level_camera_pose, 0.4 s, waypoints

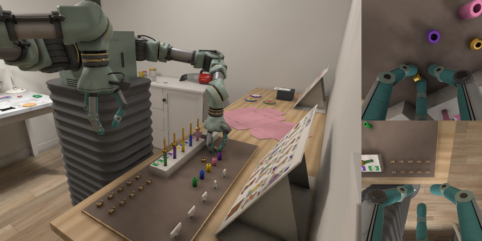R -196 216 540, 1 100 -1, -89 0 -46, 35, tips 0 -26 146, 22 13 146, -23 13 146. L 140 449 859, 0 100 0, -60 0 -80, 22, tips 0 22 147, 16 -9 148, -14 -9 148. Base. Camera 1274, 0 35 94, 100 0 0
R451554385501600499411500454035t500500500i500500500m500500500 L535612465500600500440500420022t500500500i500500500m500500500 B500500500

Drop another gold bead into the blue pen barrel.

L535610465484598488435480427007i495500498m506501498
